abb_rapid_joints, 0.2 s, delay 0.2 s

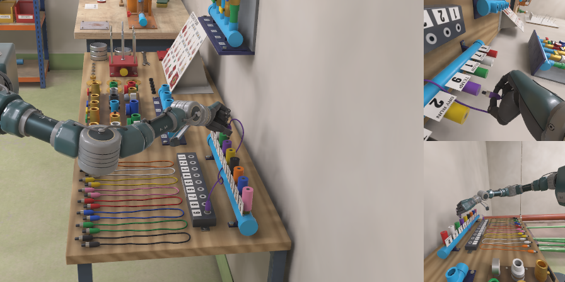R joints 78 34 -82 81 67 -23 -57, 750 -24 174, 87 -1 -50, 1 100 1, 1, tips 18 35 106, 18 57 109, 6 45 63, -10 43 56, -22 42 51. Torso joints 646. Base. Camera 369 -1564 915, 18 88 -44, 98 -18 5
MoveAbsJ [78.2,34.3,-81.8,80.7,67.4,-23.5,-56.8], vmax, fine, tool0;
g_MoveTo 1.5;
Set_thumb [18.1,34.7,106.5];
Set_index [18.3,57.3,108.5];
Set_middle [6.3,45.1,62.6];
Set_ring [-10.0,42.6,55.9];
Set_little [-21.9,41.7,50.9];
Set_torso [645.6];
Set_base [0.0,0.0,0.0];

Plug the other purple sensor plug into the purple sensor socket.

MoveAbsJ [77.4,35.2,-81.5,82.2,65.5,-23.5,-55.3], vmax, fine, tool0;
g_MoveTo 0.0;
Set_thumb [21.5,63.0,85.3];
Set_index [25.4,29.8,85.3];
Set_middle [6.4,44.3,63.4];
Set_ring [-10.5,42.1,56.4];
Set_little [-21.5,41.7,50.9];
